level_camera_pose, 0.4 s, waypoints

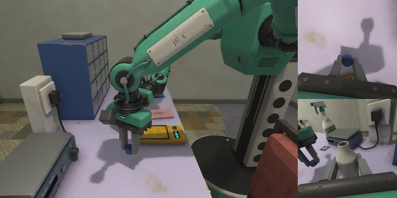R -96 283 542, -67 22 -71, -71 8 70, 45. L -45 320 382, 0 100 0, -85 0 53, 27. Camera 375, 1 41 91, 100 -3 0
R476571385433522429429508570045 L489580346500600500415500553027

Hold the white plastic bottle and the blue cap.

R478568396437535431439533572035 L494568354500600500400500504017
